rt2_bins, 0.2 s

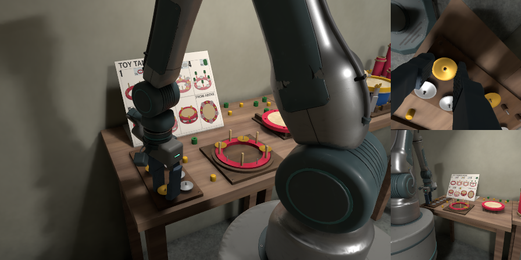R 330 215 31, 5 3 -100, 84 54 5, 34. Camera -230 273 491, 85 -23 -48, -27 -96 -1

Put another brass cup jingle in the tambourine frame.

0 128 128 135 128 128 128 169
